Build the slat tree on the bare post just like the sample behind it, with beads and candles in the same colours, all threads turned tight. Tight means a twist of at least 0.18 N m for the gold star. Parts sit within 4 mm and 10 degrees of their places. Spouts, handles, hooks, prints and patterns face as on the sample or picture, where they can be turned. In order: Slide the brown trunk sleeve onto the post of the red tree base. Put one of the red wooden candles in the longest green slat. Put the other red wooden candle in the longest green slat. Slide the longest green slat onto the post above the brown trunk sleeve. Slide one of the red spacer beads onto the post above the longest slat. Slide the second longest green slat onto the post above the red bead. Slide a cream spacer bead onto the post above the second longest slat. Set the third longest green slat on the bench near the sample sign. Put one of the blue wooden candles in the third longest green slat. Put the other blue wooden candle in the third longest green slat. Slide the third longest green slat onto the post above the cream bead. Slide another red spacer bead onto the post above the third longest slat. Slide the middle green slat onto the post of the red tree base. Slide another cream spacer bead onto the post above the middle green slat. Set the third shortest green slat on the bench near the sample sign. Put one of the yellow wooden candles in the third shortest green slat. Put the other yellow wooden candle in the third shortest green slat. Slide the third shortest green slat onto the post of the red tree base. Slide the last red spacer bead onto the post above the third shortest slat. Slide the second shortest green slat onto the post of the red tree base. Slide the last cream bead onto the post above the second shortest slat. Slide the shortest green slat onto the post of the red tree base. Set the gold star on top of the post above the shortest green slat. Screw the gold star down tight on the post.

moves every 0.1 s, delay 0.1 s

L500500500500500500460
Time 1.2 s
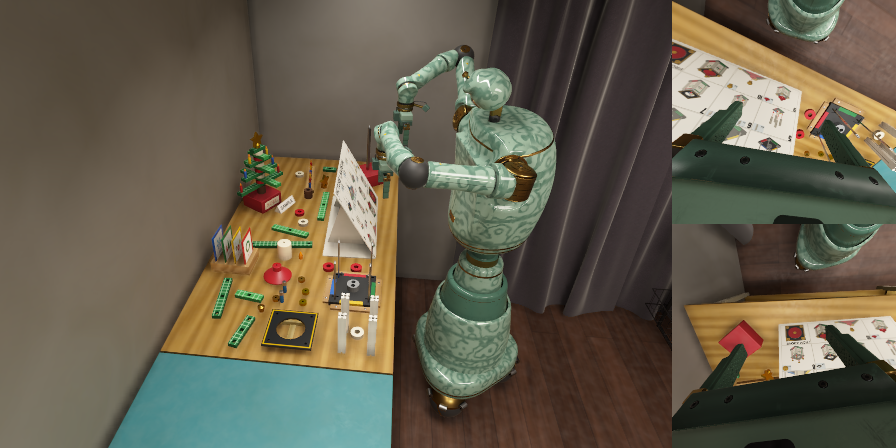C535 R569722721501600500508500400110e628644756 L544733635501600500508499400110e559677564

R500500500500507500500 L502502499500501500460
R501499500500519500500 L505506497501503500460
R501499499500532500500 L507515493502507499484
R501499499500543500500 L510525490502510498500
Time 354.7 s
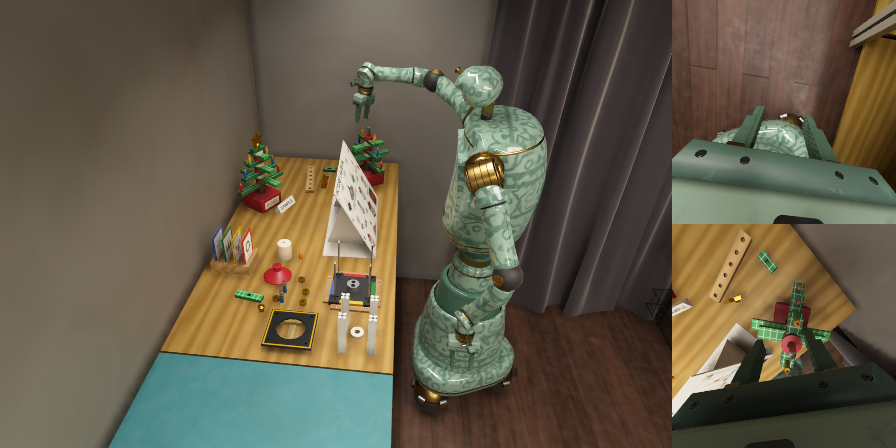C535 R519723768492600506558500581054e595671756 L621873544502598481401505512054e638752534

B509538572
B509540575
B509539574
B508537569
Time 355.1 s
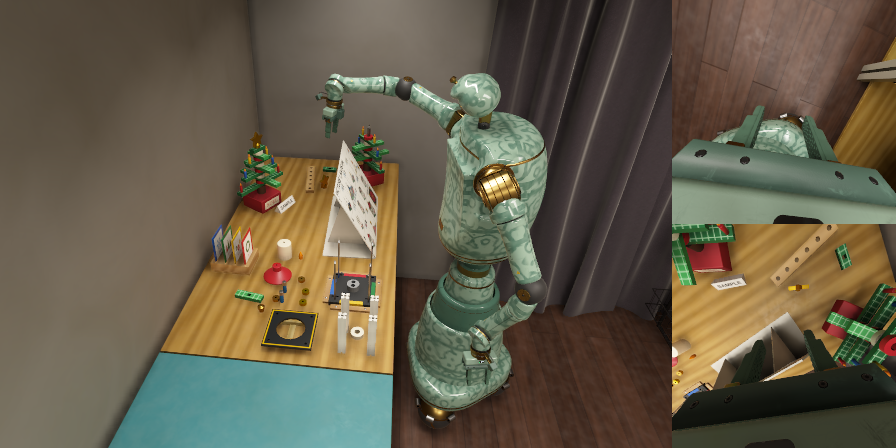C535 R486723722491600504539499592054e563671728 L634873526507598482401505490054e652752520

B508532561
B507527550
B505520538
B503513524
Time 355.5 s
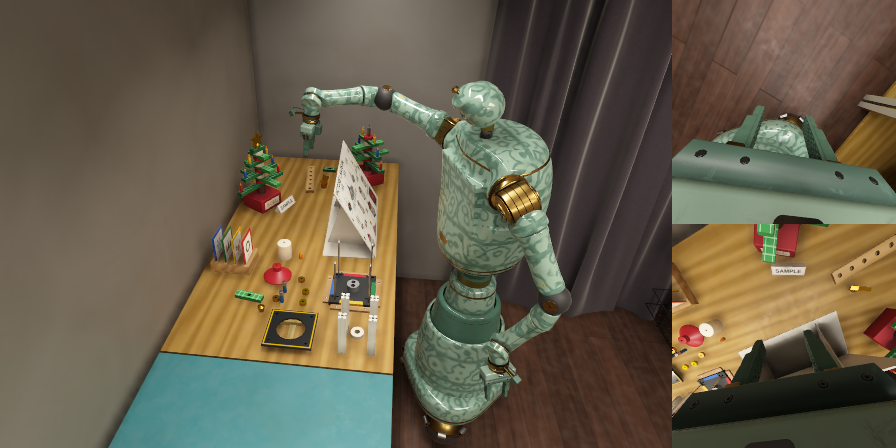C535 R469723686491600503525499597054e544671704 L645873515509598483403505475054e664752512

B502505511
B504504510
B508508521
B514515537
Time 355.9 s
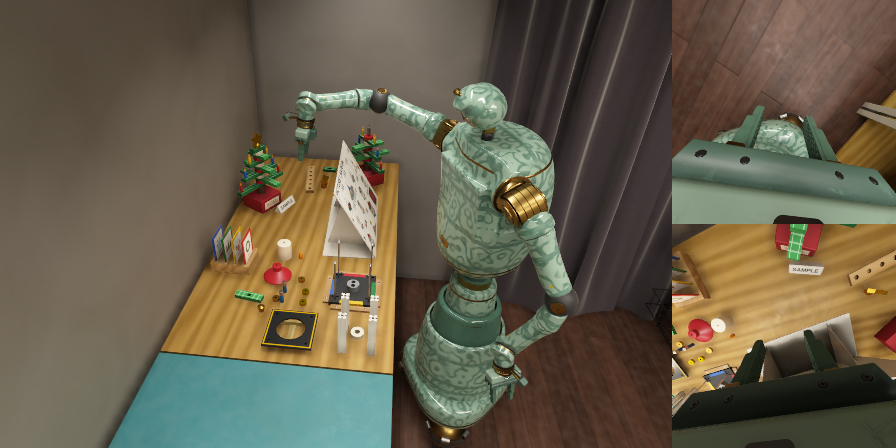C535 R465723677490600502520500598054e539671697 L648873513510598483405504471054e667752510

B520520550
R500499497500500500500 B524525561
B526528568
B528530573
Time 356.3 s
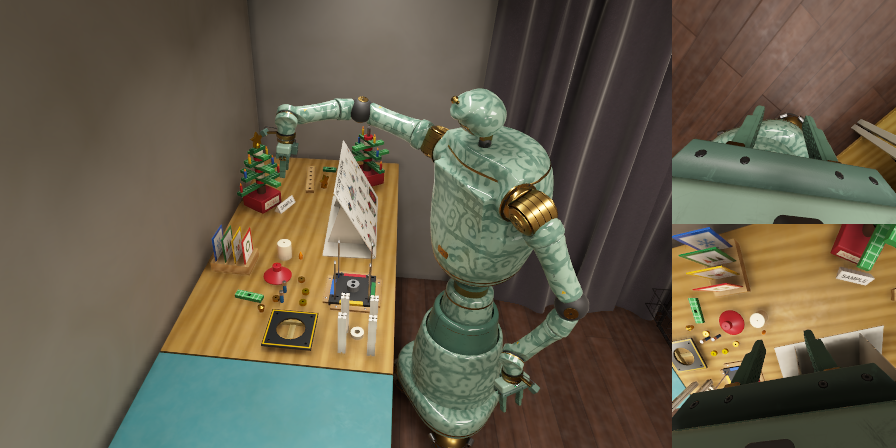C535 R447723634490600500503500600054e517671667 L656873505513598485411505455054e675752505

B528530574
B528529573
B526527567
B523524559
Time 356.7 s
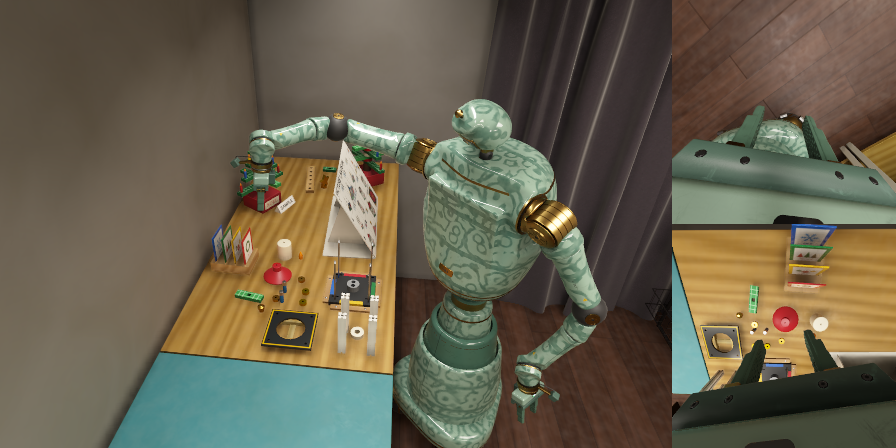C535 R436723585490600499484500599054e501671636 L666873498515598488421505439054e683752502

B518519548
B513514535
B508508519
hold
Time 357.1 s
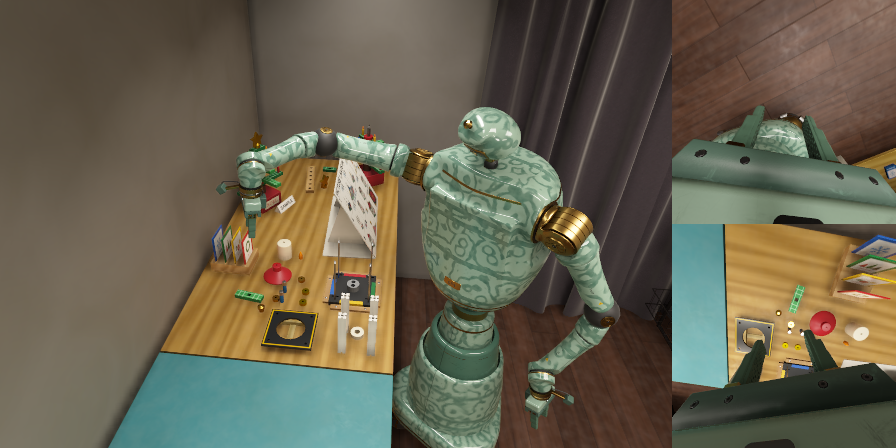C535 R435723550491600498471500596054e490671604 L674873493516598490430505429054e692752500

hold
hold
hold
hold
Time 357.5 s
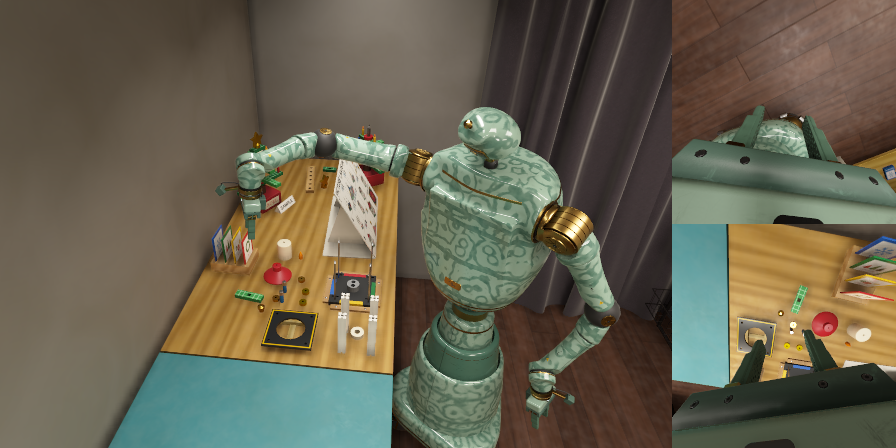C535 R435723550491600497472500596054e490671604 L673873494517598490430505429054e692752500

hold
hold
R498503503500502501491
R496508505500504502500
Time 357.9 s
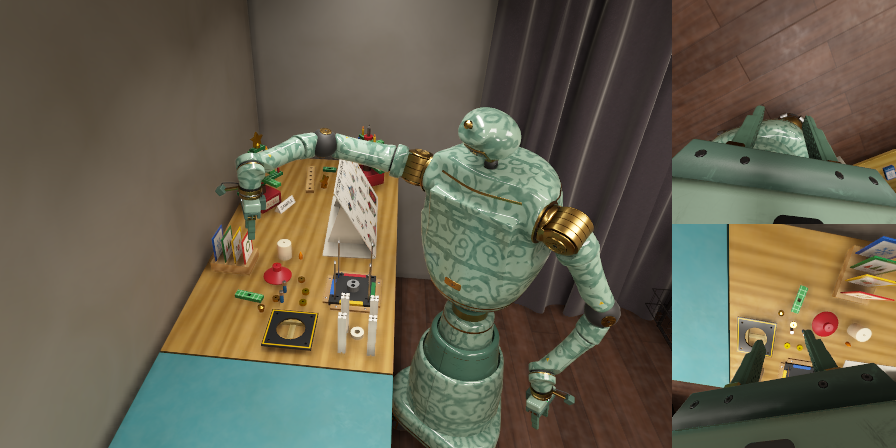C535 R434723551490599497472500596045e490672604 L673873494517598490430505429054e692752500

R493516509499506503500
R490523512499509504500
R488532514499513505500
R488538513499515506500
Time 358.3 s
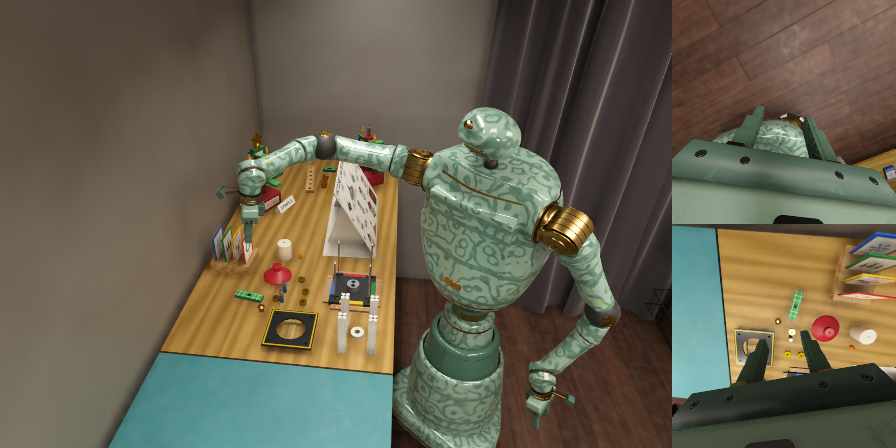C535 R430733555484599498485500599045e490676608 L673873494517598490430505429054e692752500

R489543513499515507500
R490545511500516507500
R492545509501516507500
R493546507501516507500
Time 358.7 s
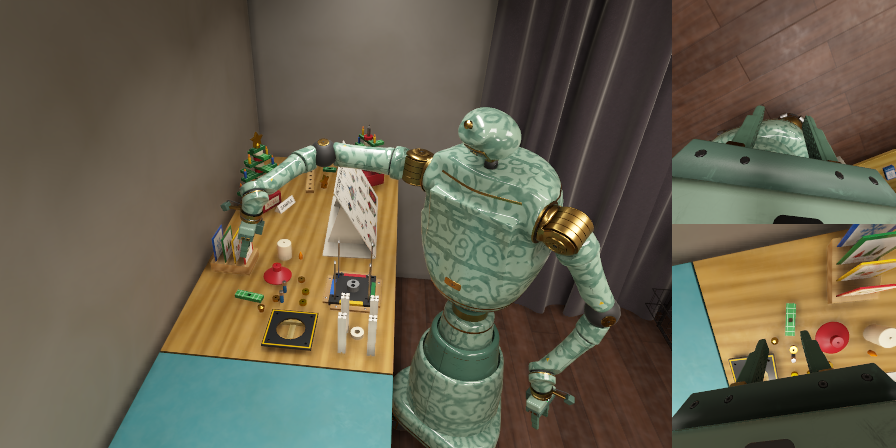C535 R426752560474597503508500600045e490685609 L673873494517598490430505429054e692752500

R495548507501515507500
R496549506501513506500
R497549504500508504500
R498547502500504502500
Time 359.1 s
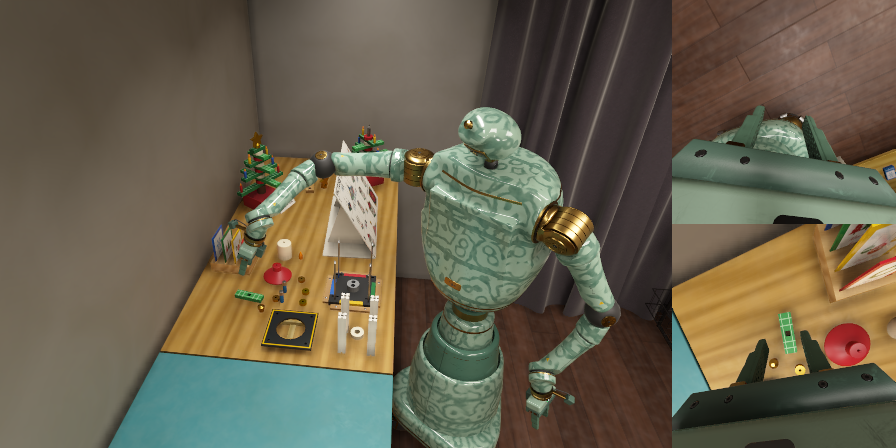C535 R424773562468594509526500597045e489694605 L673873494517598490430505429054e692752500

R499541501500502501500
R500534501
R500524501
R500515500
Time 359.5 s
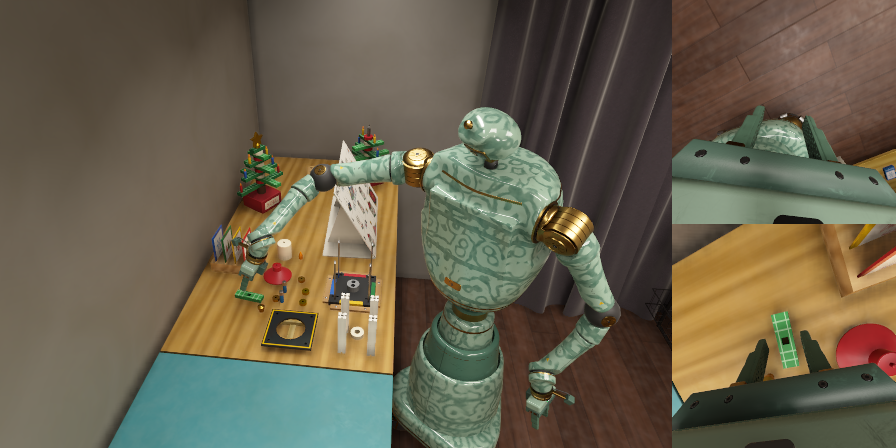C535 R424788563467594509528500596045e490702600 L673873494517598490430505429054e692752500

R500507499
hold
hold
hold
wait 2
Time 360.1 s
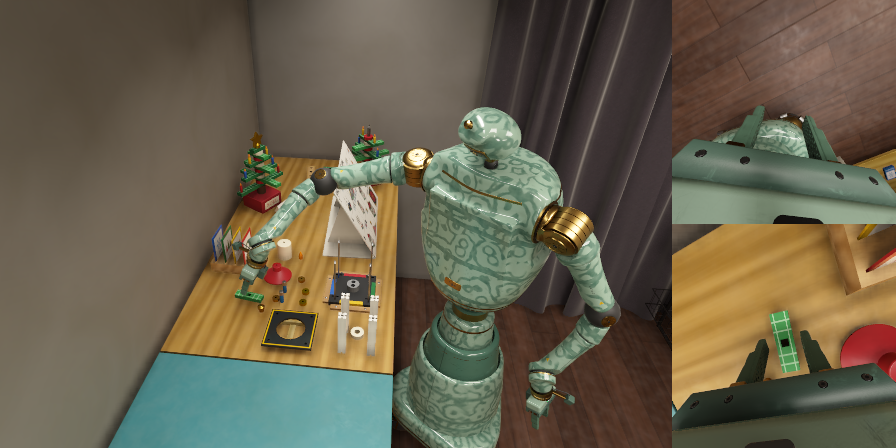C535 R424790562467594509528500596045e490704599 L673873494517598490430505429054e692752500

R501504500
R502509499500499500500
R502514498
R501516499
R500514500
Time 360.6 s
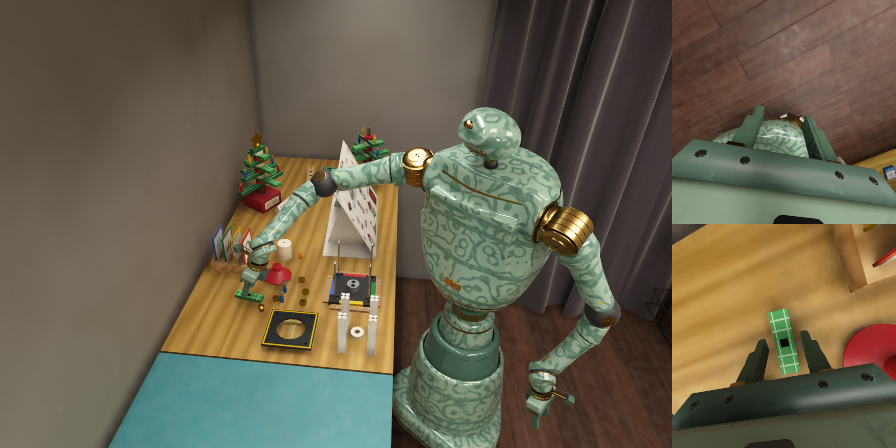C535 R424794562467594509527500596045e491707596 L673873494517598490430505429054e692752500

R500510500
R500505499
hold
hold
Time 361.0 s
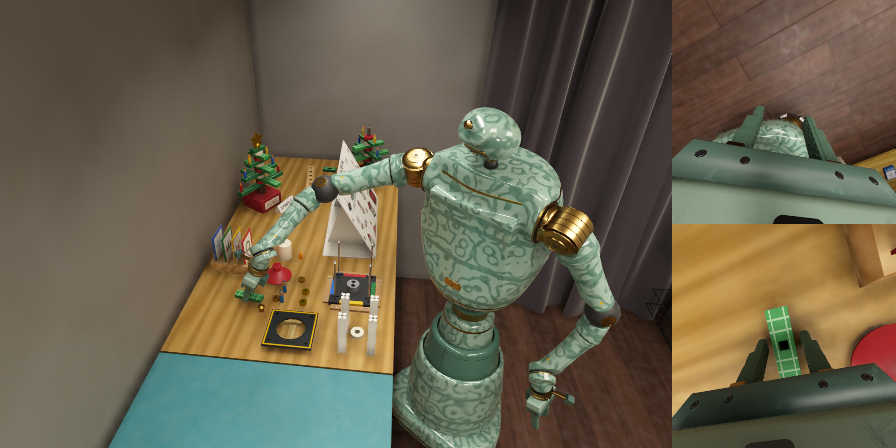C535 R424798562467594509527500596045e491709595 L673873494517598490430505429054e692752500

R501499501500500500460
R501499501500500500460
R500499500500500500460
R500500500500500500490
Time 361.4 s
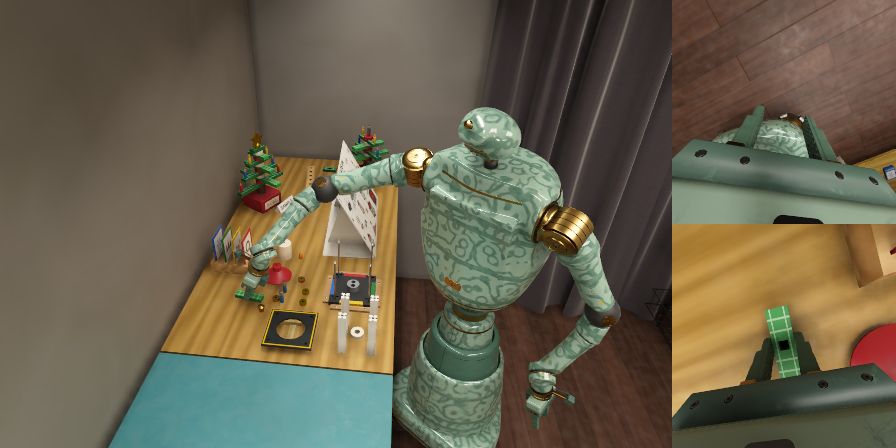C535 R424798562467594509527500596028e491709595 L673873494517598490430505429054e692752500

R500500500500500500490
R500500500500500500490
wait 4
R500491500
R500480500
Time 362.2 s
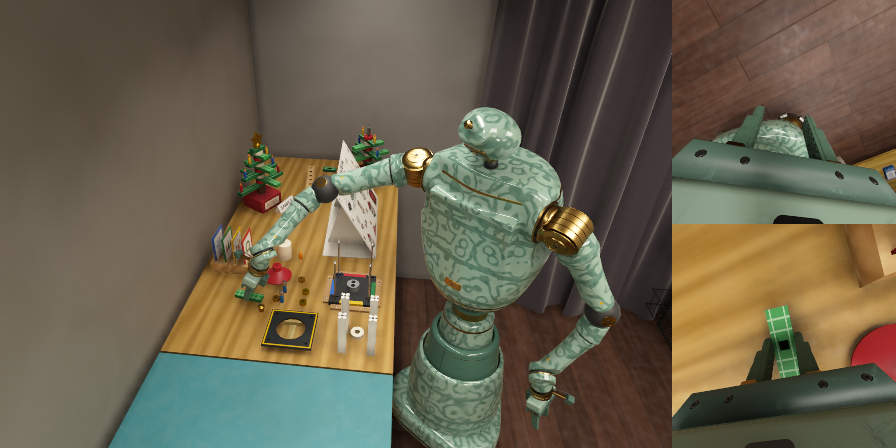C535 R424798562467594509527500596028e491708595 L673873494517598490430505429054e692752500

R500466501500501500500e495476513
R501455501500503500500
R501447501500508500500
R501446501500512499500
